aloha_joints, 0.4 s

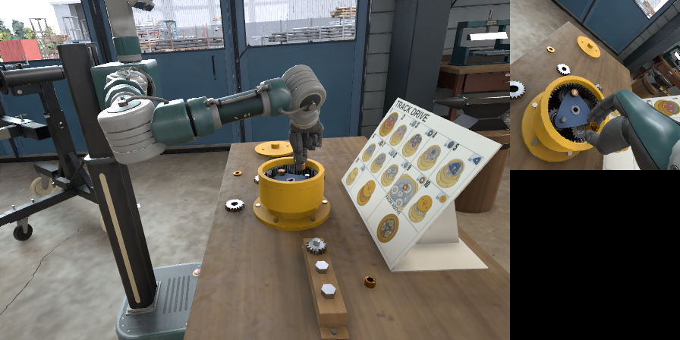R joints 73 78 -65 86 119 -81 -66, 492 -375 160, 3 0 -100, 31 95 1, 12, tips 15 33 124, 24 58 125, 6 62 125, -10 42 56, -22 42 51. Torso joints 630. Base. Camera 305 -1056 453, 10 91 -40, 99 -13 -6
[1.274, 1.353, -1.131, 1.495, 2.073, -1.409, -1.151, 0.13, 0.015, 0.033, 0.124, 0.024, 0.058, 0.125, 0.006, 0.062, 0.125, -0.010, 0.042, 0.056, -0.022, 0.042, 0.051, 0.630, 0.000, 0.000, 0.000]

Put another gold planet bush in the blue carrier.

[1.300, 1.195, -1.200, 1.416, 2.063, -1.431, -1.258, 0.00, 0.016, 0.042, 0.121, 0.023, 0.054, 0.124, 0.006, 0.056, 0.123, -0.011, 0.044, 0.055, -0.021, 0.042, 0.051, 0.630, 0.000, 0.000, 0.000]
